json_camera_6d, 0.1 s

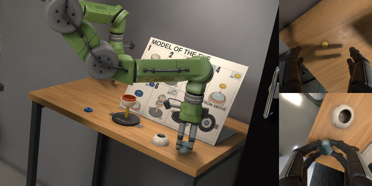R 145 165 1498, -15 93 34, 14 -32 94, 20, tips 19 -17 147, 18 19 146, -18 22 147, -18 -20 147. L -118 -86 2025, -11 93 35, 36 37 -86, 126, tips 18 72 147, 18 -72 147, -18 -72 147, -18 72 147. Base. Camera 667, 14 -93 -33
{"right": {"position": [0.145, 0.165, 1.498], "rotation": [-0.979, -0.186, 0.087, 0.143, -0.315, 0.938], "gripper": 0.020, "thumb": [0.019, -0.017, 0.147], "index": [0.018, 0.019, 0.146], "middle": [-0.018, 0.022, 0.147], "ring": [-0.018, -0.020, 0.147]}, "left": {"position": [-0.118, -0.086, 2.025], "rotation": [0.926, -0.029, 0.377, 0.360, 0.367, -0.857], "gripper": 0.126, "thumb": [0.018, 0.072, 0.147], "index": [0.018, -0.072, 0.147], "middle": [-0.018, -0.072, 0.147], "ring": [-0.018, 0.072, 0.147]}, "base": [0.000, 0.000, 0.000]}

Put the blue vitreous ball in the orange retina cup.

{"right": {"position": [0.145, 0.165, 1.498], "rotation": [-0.979, -0.186, 0.087, 0.143, -0.316, 0.938], "gripper": 0.005, "thumb": [0.019, -0.014, 0.146], "index": [0.018, 0.015, 0.145], "middle": [-0.018, 0.015, 0.145], "ring": [-0.018, -0.015, 0.145]}, "left": {"position": [-0.118, -0.086, 2.025], "rotation": [0.926, -0.029, 0.377, 0.360, 0.367, -0.858], "gripper": 0.126, "thumb": [0.018, 0.075, 0.147], "index": [0.018, -0.074, 0.147], "middle": [-0.018, -0.074, 0.147], "ring": [-0.018, 0.074, 0.147]}, "base": [0.000, 0.000, -0.001]}
